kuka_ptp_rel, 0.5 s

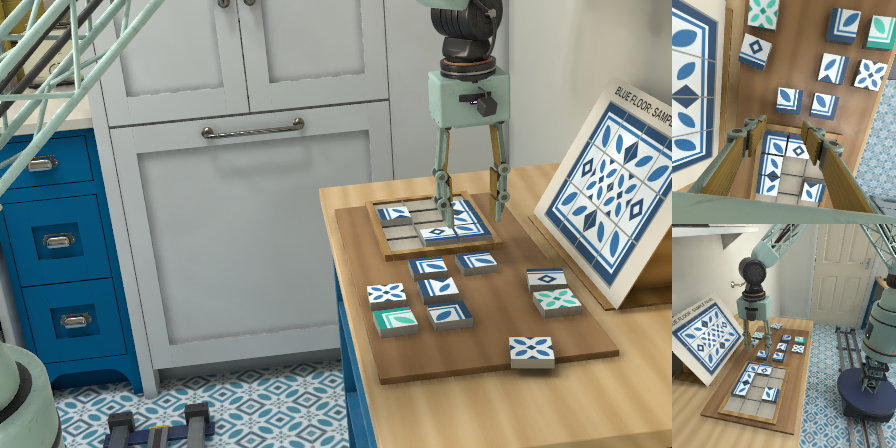R joints -35 48 85 0 46 124, 760 510 102, 1 1 -100, -100 -1 -1, 69. Torso joints 153. Camera 420 -867 667, 7 92 -38, 99 -11 -8

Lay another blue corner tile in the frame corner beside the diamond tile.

PTP_REL {A1 2.03, A2 -0.51, A3 5.25, A4 0.24, A5 -5.09, A6 -2.76}
